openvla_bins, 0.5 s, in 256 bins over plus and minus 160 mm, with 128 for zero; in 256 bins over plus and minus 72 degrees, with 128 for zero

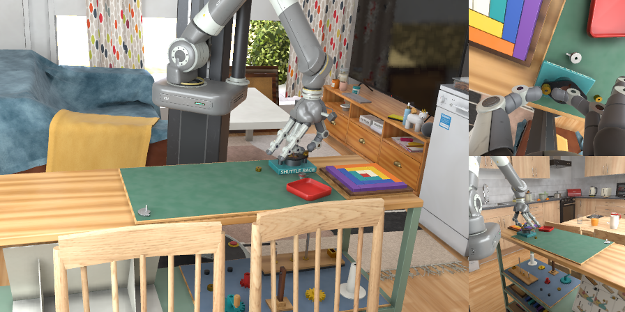R 224 -16 1767, -6 93 35, -81 16 -57, 16, tips 0 -21 158, 30 125 157, 0 18 160, -30 122 159. Base. Camera 1494, 6 -94 -35

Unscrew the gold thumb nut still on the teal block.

128 128 128 121 226 164 27 128 128 128 128 128 128 128 128 128 128 128 128 128 128 128
